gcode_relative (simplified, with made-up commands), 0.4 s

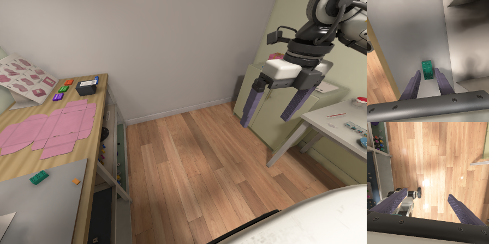R 330 -361 307, 0 0 -100, -16 -99 0, 128. L 303 423 54, 0 0 -100, 14 99 0, 44. Base. Head -20 43. Camera 147 -29 566, 68 -25 -69, -35 -94 0

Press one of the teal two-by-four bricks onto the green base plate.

T2 G91 G1 X-0.1 Y-0.2 Z-24.4 A-0.1 B0.0 C0.5 S43.8
